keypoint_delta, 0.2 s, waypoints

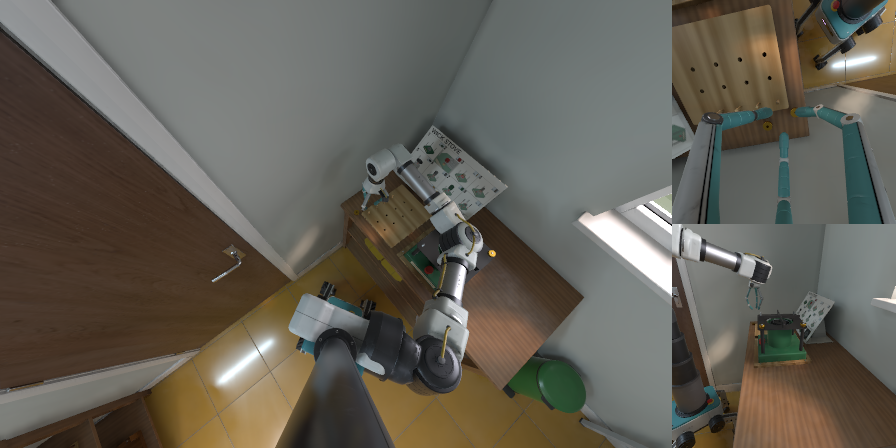R 147 982 490, 0 100 -1, -100 0 6, 42, tips 0 -27 199, 23 13 199, -24 14 200. Base. Camera 1137, 0 93 37, 100 0 0

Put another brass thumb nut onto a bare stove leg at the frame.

R455590524495500514505500490t500500500i500500500m500500500 B500499500
